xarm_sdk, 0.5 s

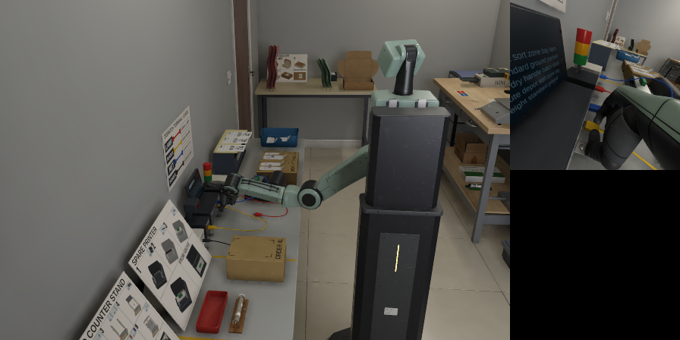R 336 727 32, 8 35 -93, 100 -8 5, 3, tips 22 39 128, 24 71 131, 8 52 80, -13 49 72. Base. Camera -1513 277 1059, 90 14 -40, 14 -99 -3
arm.set_servo_cartesian([335.5, 726.7, 31.7, 176.9, -20.6, 86.4])
arm.set_gripper_position(25)
arm.move_thumb(22.1, 39.1, 128.4)
arm.move_index(24.1, 70.9, 130.8)
arm.move_middle(8.0, 52.2, 79.9)
arm.move_ring(-13.4, 49.1, 71.7)
base.move(0.0, 0.0, 0.0)

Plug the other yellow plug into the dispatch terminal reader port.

arm.set_servo_cartesian([333.8, 732.2, 33.3, 176.9, -20.6, 86.4])
arm.set_gripper_position(0)
arm.move_thumb(24.9, 58.7, 117.6)
arm.move_index(28.5, 51.2, 119.0)
arm.move_middle(8.0, 53.2, 76.3)
arm.move_ring(-13.4, 51.0, 67.2)
